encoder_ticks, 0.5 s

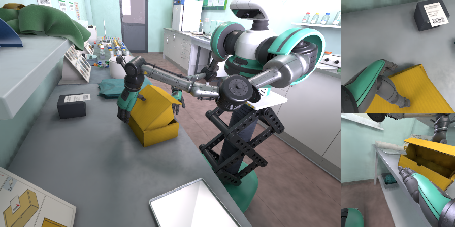R joints -5 35 -13 122 75 -57 -26, 344 -68 778, -16 48 -86, 65 71 27, 29, tips 56 104 75, 27 143 97, 5 153 102, -18 145 98, -40 123 85. L joints 74 11 -52 57 61 -87 61, 609 1 884, -45 -48 -75, -79 -18 58, 96, tips 16 9 123, 21 -104 125, 4 -106 125, -12 -107 121, -28 -104 102. Torso joints 224. Base. Camera 689 662 1244, -31 -81 -50, -95 32 7
1986,2447,1901,3440,2896,1394,1756,29,56,104,75,27,143,97,5,153,102,-18,145,98,-40,123,85,2895,2171,1454,2700,2742,1061,2738,96,16,9,123,21,-104,125,4,-106,125,-12,-107,121,-28,-104,102,224,0,0,2048

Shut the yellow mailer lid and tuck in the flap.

1986,2447,1900,3440,2896,1394,1756,29,56,104,75,27,143,97,5,153,102,-18,145,97,-40,123,85,2871,2191,1457,2762,2742,1050,2772,96,14,7,123,21,-106,124,4,-106,125,-12,-107,121,-28,-104,102,224,0,0,2048
